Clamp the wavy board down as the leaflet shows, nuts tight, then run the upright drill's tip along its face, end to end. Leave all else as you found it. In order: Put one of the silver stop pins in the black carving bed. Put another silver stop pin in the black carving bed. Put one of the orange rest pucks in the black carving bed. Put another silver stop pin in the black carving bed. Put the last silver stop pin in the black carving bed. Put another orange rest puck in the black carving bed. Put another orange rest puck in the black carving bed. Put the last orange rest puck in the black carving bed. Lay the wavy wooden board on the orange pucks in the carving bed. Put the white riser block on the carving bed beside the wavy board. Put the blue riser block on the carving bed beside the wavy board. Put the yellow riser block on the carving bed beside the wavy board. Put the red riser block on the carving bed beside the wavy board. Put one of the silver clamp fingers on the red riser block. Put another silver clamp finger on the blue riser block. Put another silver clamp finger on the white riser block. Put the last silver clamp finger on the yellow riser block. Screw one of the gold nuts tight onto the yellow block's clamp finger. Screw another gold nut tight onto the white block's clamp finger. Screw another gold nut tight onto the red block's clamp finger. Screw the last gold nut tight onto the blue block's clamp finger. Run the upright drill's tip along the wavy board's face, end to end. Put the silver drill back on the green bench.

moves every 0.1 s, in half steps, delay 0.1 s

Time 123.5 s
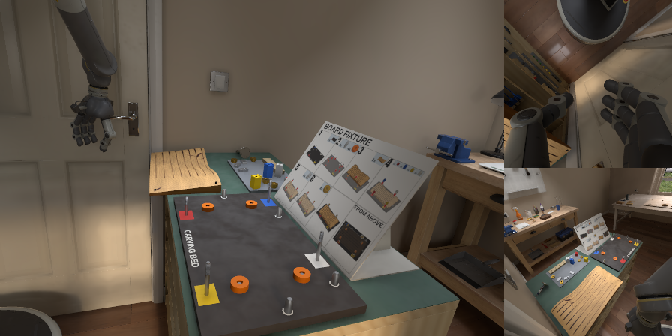C518 R363575519484598506408483536052t500461676i530536678m500536678r470536678e360433449

hold
B500500500
R498500500
R495502505502500500500
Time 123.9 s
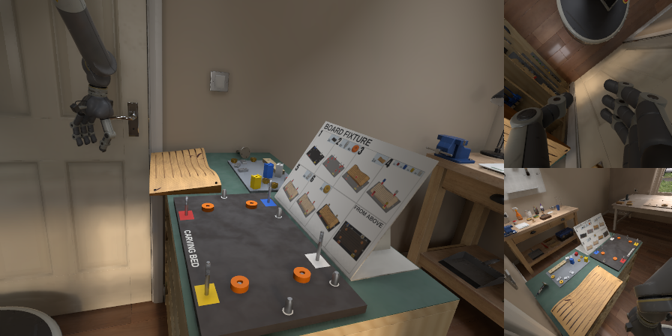C518 R362575519484598506408483536052t500461676i530536678m500536678r470536678e360433450

R490504512504498501500e499500506
R486506519507498503500e499502513
R481508524509496502500e497502515
R477510529511496502500e497502517
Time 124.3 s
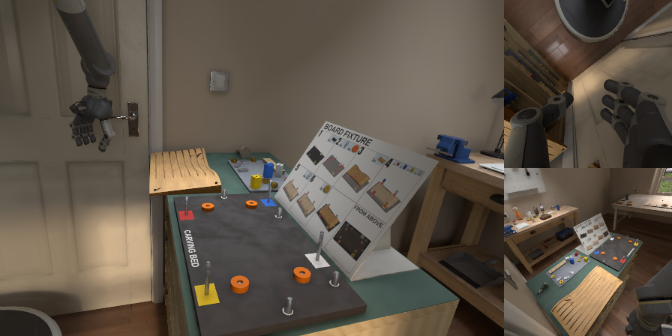C518 R360576521483598509408481534052t500461676i530536678m500536678r470536678e359434451

R472510534513496501500e496502521
R469510539513496501500e495502524
R468512543514496499500e494504528
R467514546516496499500e492504530
